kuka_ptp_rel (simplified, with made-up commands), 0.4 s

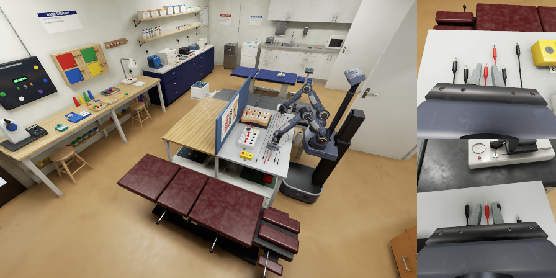R joints -6 44 -17 103 -72 57 -41, 465 -400 53, 0 -71 -71, -100 0 0, 23. L joints 1 41 -24 102 -80 45 -48, 463 487 51, 6 70 -71, 100 -8 0, 23. Torso joints 522. Base. Camera 474 1802 1270, 34 -69 -64, -90 -43 -2

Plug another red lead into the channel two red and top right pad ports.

R: PTP_REL {A1 0.58, A2 2.77, A3 -0.37, A4 -0.43, A5 -1.05, A6 -1.51, A7 2.35}
L: PTP_REL {A1 0.48, A2 2.73, A3 -0.36, A4 -0.42, A5 -1.42, A6 -1.21, A7 2.89}
